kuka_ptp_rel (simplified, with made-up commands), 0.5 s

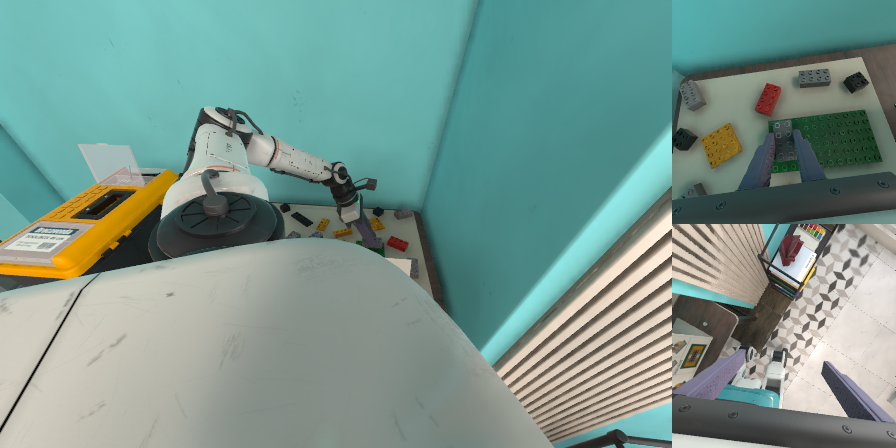R joints 133 39 -97 110 -51 98 -108, 343 -144 419, 0 0 -100, 0 -100 0, 128. L joints 85 97 -119 80 -53 39 -61, 373 610 57, 44 -17 -88, -37 -93 0, 30. Torso joints 378. Base. Head 73 40. Camera 94 82 607, 22 74 -64, 96 -29 0

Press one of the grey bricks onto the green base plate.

R: PTP_REL {A1 0.05, A2 0.04, A3 0.03, A4 0.08, A5 0.04, A6 0.00, A7 0.05}
L: PTP_REL {A1 -0.17, A2 -0.16, A3 -0.87, A4 -0.40, A5 1.67, A6 -0.10, A7 -2.23}
L: GRIP(0.0)
